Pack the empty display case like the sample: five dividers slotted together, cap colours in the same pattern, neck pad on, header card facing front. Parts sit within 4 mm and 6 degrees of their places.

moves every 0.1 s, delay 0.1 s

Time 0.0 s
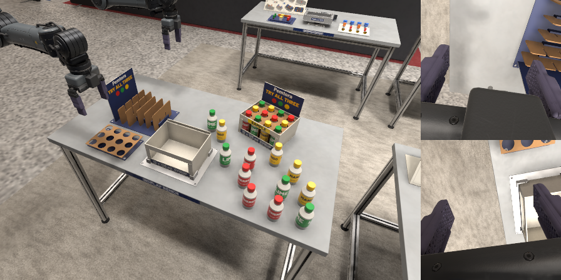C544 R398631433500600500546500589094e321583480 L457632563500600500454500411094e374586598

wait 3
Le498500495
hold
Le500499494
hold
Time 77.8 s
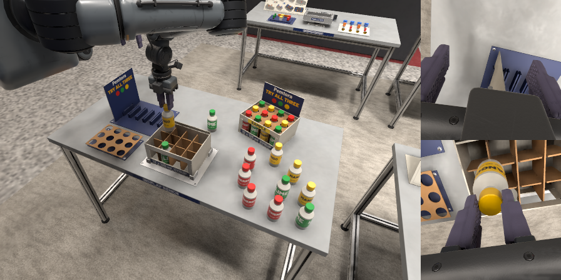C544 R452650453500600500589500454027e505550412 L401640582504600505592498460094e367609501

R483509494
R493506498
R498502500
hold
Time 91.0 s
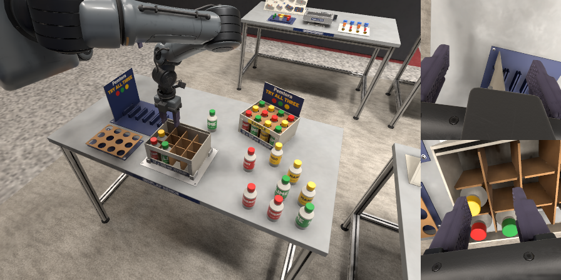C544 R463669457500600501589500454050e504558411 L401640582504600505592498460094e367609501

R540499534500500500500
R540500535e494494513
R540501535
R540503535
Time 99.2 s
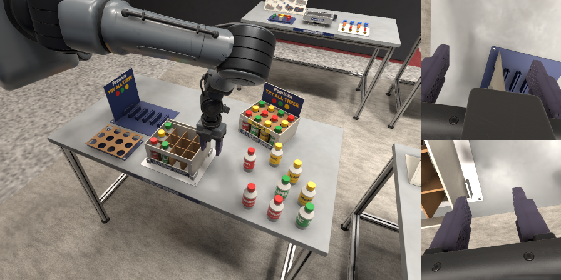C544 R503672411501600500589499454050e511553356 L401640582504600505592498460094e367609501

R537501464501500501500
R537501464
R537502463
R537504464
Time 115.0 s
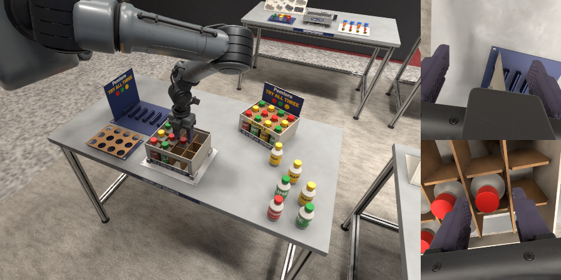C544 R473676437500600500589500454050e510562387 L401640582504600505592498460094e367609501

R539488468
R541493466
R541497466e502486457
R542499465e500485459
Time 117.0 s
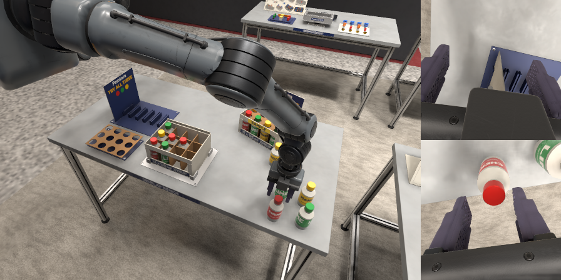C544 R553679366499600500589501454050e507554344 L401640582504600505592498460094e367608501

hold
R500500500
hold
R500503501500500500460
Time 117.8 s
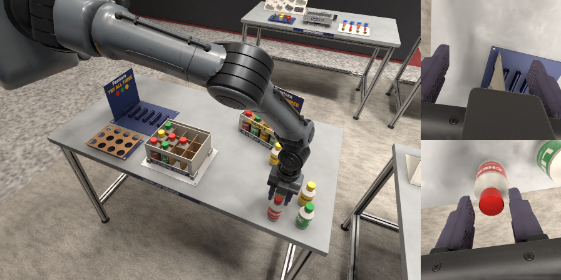C544 R553682366500600500589500454028e507556346 L401640582504600505592498460094e367608501

R501500500500500500472
hold
hold
R500499500
R500497500
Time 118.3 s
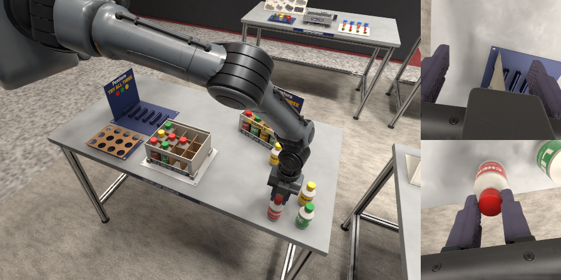C544 R553682366500600500589500454027e507556346 L401640582504600505592498460094e367608501

R501491502
R503483506
R504471510
R505459515
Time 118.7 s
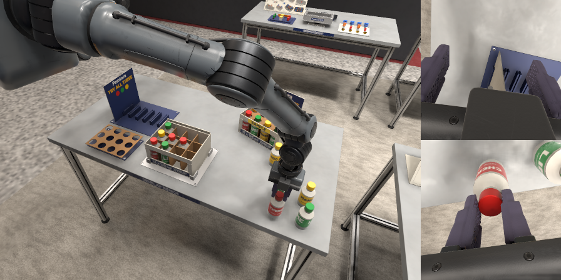C544 R554675369500600500589500454027e507553344 L401640582504600505592498460094e367608501

R502453521
R497453526
R489457530
R481463534
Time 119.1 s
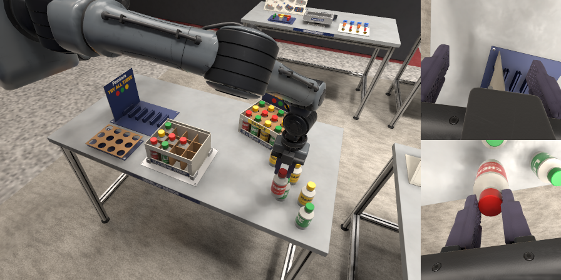C544 R553655380500600500589500454027e506546339 L401640582504600505592498460094e367608501

R474472536
R468480537
R464487538
R461494537
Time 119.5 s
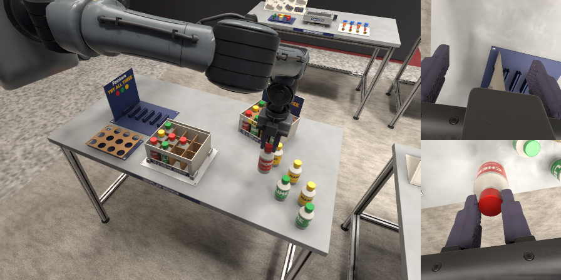C544 R541645396500600500589500454027e506544340 L401640582504600505592498460094e367608501

R459498536
R459499536
R459499536
R459499536e508499528
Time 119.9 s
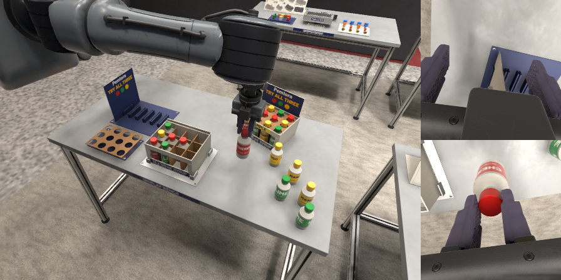C544 R523644413500600500589500454027e509545348 L401640582504600505592498460094e367608501

R459500535
R460500535
R459502535
R459503536
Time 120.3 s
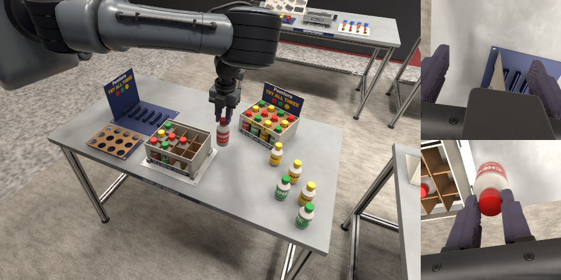C544 R506645430500600500589500454027e513546363 L401640582504600505592498460094e367609501

R461506533
R465510530e498507542
R474513523
R486513514
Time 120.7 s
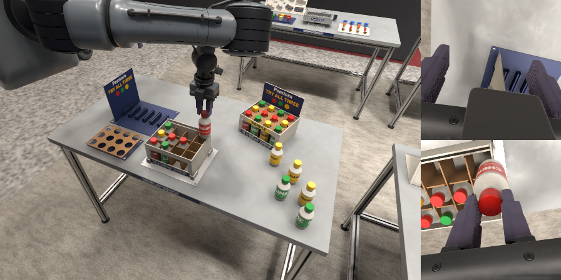C544 R491649443500600500589500454027e513549381 L401640582504600505592498460094e367608501

R494510505
R498504501
hold
hold
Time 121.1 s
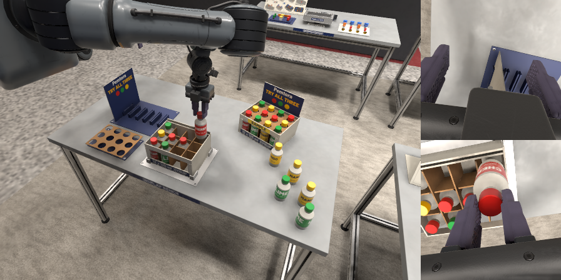C544 R490652445500600500589500454027e513551383 L401640582504600505592498460094e367608501

R500501500
R500503500
R500506500
R500509500
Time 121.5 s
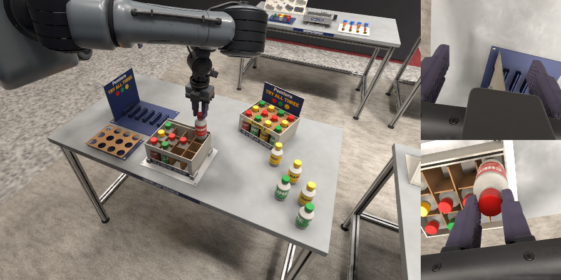C544 R490654445500600500589500454027e513551383 L401640582504600505592498460094e367608501

R500510500
R500512500
R500520500
R500529500
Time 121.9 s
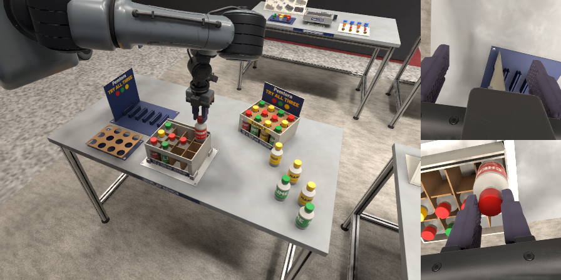C544 R490660445500600500589500454027e512555385 L401640582504600505592498460094e367608501

R500535500
R500538500
R500533500
R500525500e496511506
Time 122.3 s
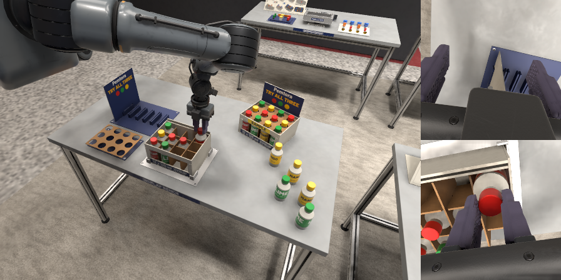C544 R489676445500600500589500454027e510564388 L401640582504600505592498460094e367608501

R501514500e498505504
R500506500e499502502
R500502500
hold
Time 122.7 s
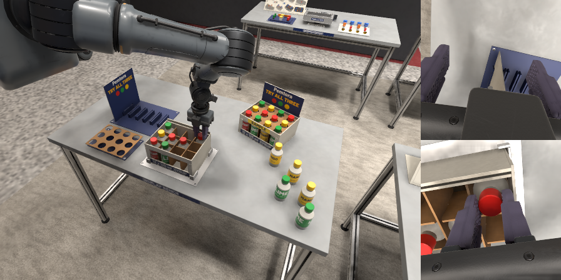C544 R490680445500600500589500454027e509565389 L401640582504600505592498460094e367608501

hold
R500499500
R500500500500500501523
hold
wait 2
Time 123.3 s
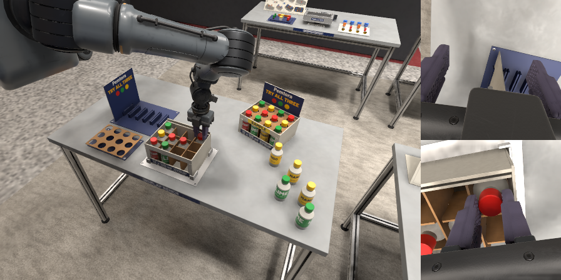C544 R490680445499600500589501454027e509565389 L401640582504600505592498460094e367608501

hold
hold
hold
hold
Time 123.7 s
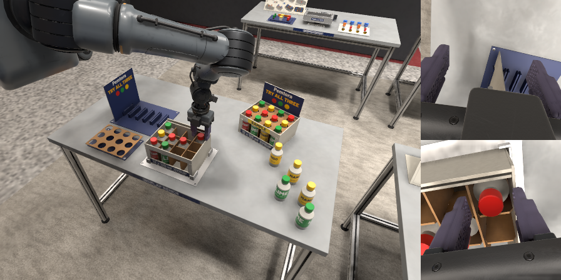C544 R490680445499600500589501454050e509565389 L401640582504600505592498460094e367608501

R501498499
R505491497
R511484493
R523483483
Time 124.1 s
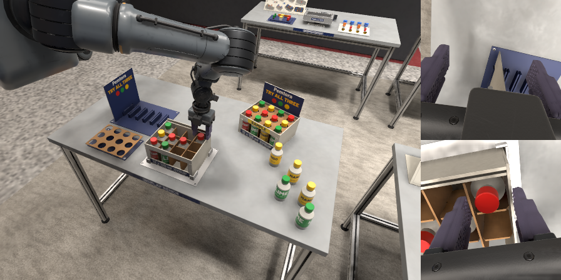C544 R492677443499600500589501454050e510563386 L401640582504600505592498460094e367608501

R535485475
R541490470
R543494470500500499500
R543498469
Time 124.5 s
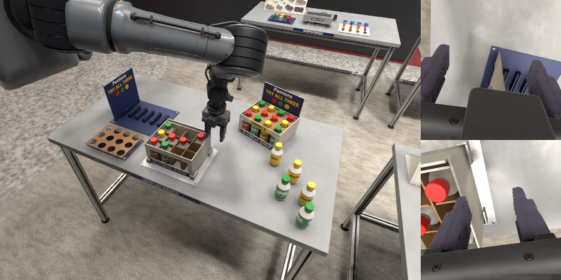C544 R508672430499600500589501454050e512557372 L401640582504600505592498460094e367608501

R544499469
R544499469e500492478
R544500470e500493484
R543500470e499495485
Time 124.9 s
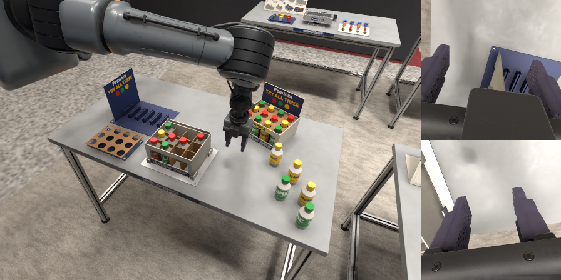C544 R527672416500600500589501454050e512554362 L401640582504600505592498460094e367609501

R543500469e499496488
R544501469e499498492
R544501470
R543503469
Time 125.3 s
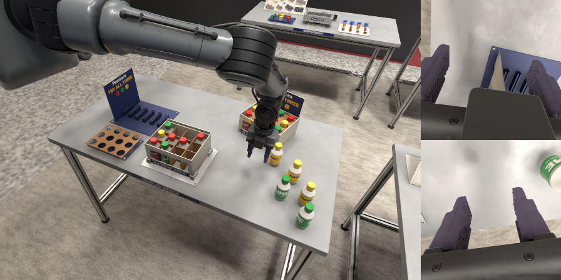C544 R546672401499600500589501454050e511553358 L401640582504600505592498460094e367608501

R542505470
R538509473
R532512478
R521513485
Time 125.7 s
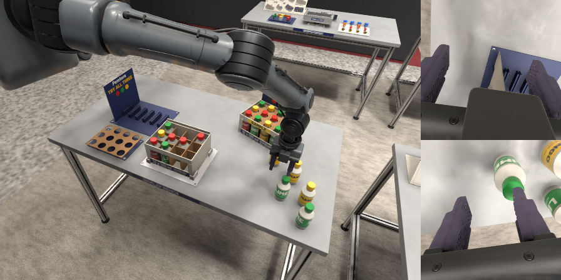C544 R562676389499600500589501454050e511558362 L401640582504600505592498460094e367608501

R511513492
R504509497
R501503500
hold
